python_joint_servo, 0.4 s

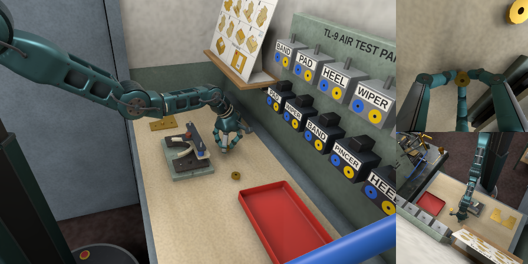R joints -33 43 44 -11 -49 -163, 581 309 39, 0 0 -100, -94 -35 0, 25, tips 0 -21 151, 18 10 152, -18 10 151. Torso joints 757. Base. Camera 519 -482 655, -5 82 -57, 100 7 1
arm.servo_j([-0.577, 0.754, 0.772, -0.187, -0.848, -2.843])
arm.gripper.move(0.025)
arm.move_thumb(0.000, -0.021, 0.151)
arm.move_index(0.018, 0.010, 0.152)
arm.move_middle(-0.018, 0.010, 0.151)
torso.move(0.757)
base.move(0.000, 0.000, 0.000)

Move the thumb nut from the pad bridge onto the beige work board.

arm.servo_j([-0.577, 0.753, 0.784, -0.185, -0.857, -2.846])
arm.gripper.move(0.010)
arm.move_thumb(0.000, -0.011, 0.147)
arm.move_index(0.005, 0.001, 0.145)
arm.move_middle(-0.005, 0.003, 0.144)
torso.move(0.749)
